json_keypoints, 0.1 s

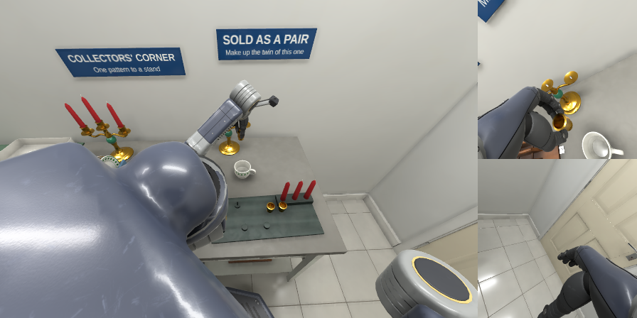R 398 -338 192, 0 0 -100, 100 0 0, 96, tips 15 -12 123, 21 106 124, 4 106 125, -13 107 122, -28 104 102. L 409 530 229, 0 -1 -100, -36 -93 0, 22, tips 15 -26 124, 24 -65 125, 7 -62 126, -10 -43 56, -22 -42 51. Base. Head 55 46. Camera 79 68 664, 39 57 -72, 82 -57 0
{"right": {"points": [398.6, -338.1, 312.2, 340.3, -338.2, 192.4, 456.3, -338.1, 192.1], "thumb": [14.9, -12.0, 123.1], "index": [21.1, 105.6, 124.2], "middle": [3.9, 106.3, 125.3], "ring": [-12.5, 106.7, 121.6], "little": [-28.2, 104.3, 102.2]}, "left": {"points": [408.6, 531.1, 349.4, 401.0, 510.7, 229.5, 416.3, 550.2, 229.3], "thumb": [14.6, -26.0, 124.5], "index": [23.8, -64.5, 125.1], "middle": [6.8, -62.2, 125.6], "ring": [-10.1, -43.5, 55.5], "little": [-22.0, -41.6, 50.5]}, "base": [0.0, 0.0, 0.000], "head": [0.963, 0.804]}

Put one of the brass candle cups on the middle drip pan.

{"right": {"points": [398.5, -338.5, 312.2, 340.3, -338.5, 192.3, 456.3, -338.4, 192.1]}, "left": {"points": [417.2, 571.1, 355.3, 413.5, 557.4, 235.3, 419.1, 584.5, 235.3], "thumb": [14.9, -36.4, 121.6], "index": [23.4, -59.5, 123.5], "middle": [6.4, -56.1, 123.3], "ring": [-10.3, -43.7, 55.4], "little": [-21.7, -41.6, 50.4]}}
